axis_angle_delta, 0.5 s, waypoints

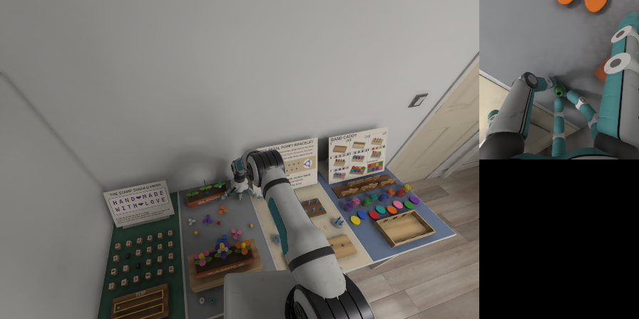R 678 149 17, 0 0 -100, 100 0 0, 30, tips 0 -23 147, 111 -36 131, 13 19 146, -14 19 146, -113 -37 129. Base. Camera 24 184 1009, 69 -4 -73, -5 -100 0

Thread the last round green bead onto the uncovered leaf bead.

gripper: 0.2; thumb: 0.0 1.0 0.0; index: 0.2 -0.1 -0.2; middle: -0.5 -0.7 0.0; ring: 0.6 -0.8 0.0; little: 0.0 0.0 0.0
base: 0.0 0.0 0.0
